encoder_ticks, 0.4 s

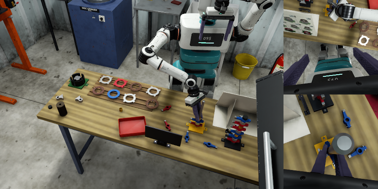R joints 91 30 -108 101 -107 51 35, 519 -43 95, 31 29 -91, 68 -73 0, 20. L joints 155 5 -105 72 -26 104 -113, 305 -13 534, 0 0 -100, 0 -100 0, 128. Torso joints 398. Base. Camera 1437 -371 1186, -71 -3 -70, -4 100 0
3083,2393,817,3195,831,2627,2445,20,3812,2103,859,2873,1750,3230,765,128,398,0,0,2048

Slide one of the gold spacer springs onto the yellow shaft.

3082,2392,817,3193,831,2627,2444,40,3812,2103,859,2872,1750,3230,765,128,398,0,0,2048
